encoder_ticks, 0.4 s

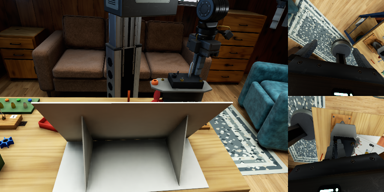R joints 110 7 -128 96 -54 17 -81, 532 -102 212, 0 0 -100, 98 -20 0, 9. L joints 123 22 -129 78 -71 35 141, 608 281 368, 0 0 -100, 0 -100 0, 110. Torso joints 813. Base. Camera 899 -651 484, -64 55 -54, 60 79 8
3305,2131,596,3138,1439,2242,1125,9,3448,2300,575,2936,1235,2445,3651,110,813,0,0,2048

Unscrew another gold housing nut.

3313,2126,581,3140,1454,2247,482,0,3449,2299,574,2934,1234,2447,3650,110,813,0,0,2048
